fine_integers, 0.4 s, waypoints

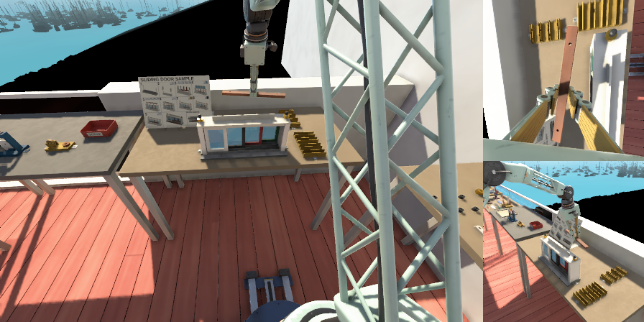R 964 85 282, 25 -4 -97, -95 17 -26, 25. Base. Camera 62 205 660, 72 -5 -69, -7 -100 0
96430,8497,28179,-19027,22594,-2875,2544,0,0,0

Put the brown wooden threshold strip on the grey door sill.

82052,11511,27292,-20026,21714,-2709,42,-3,6,-2
